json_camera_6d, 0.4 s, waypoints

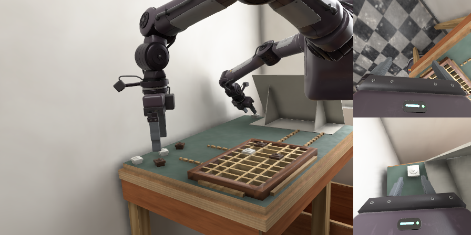R 422 -36 1786, 58 53 62, 68 10 -73, 49. L -43 55 796, 8 97 22, 8 -22 97, 110. Base. Camera 462, -8 -97 -22
{"right": {"position": [0.422, -0.036, 1.786], "rotation": [0.452, -0.840, 0.301, 0.677, 0.103, -0.728], "gripper": 0.049}, "left": {"position": [-0.043, 0.055, 0.796], "rotation": [-0.994, 0.061, 0.091, 0.075, -0.224, 0.972], "gripper": 0.110}, "base": [0.000, 0.000, 0.000]}

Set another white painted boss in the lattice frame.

{"right": {"position": [0.458, -0.026, 1.817], "rotation": [0.456, -0.841, 0.292, 0.671, 0.109, -0.733], "gripper": 0.049}, "left": {"position": [-0.043, 0.055, 0.796], "rotation": [-0.994, 0.062, 0.091, 0.075, -0.224, 0.972], "gripper": 0.110}, "base": [0.000, 0.000, 0.000]}
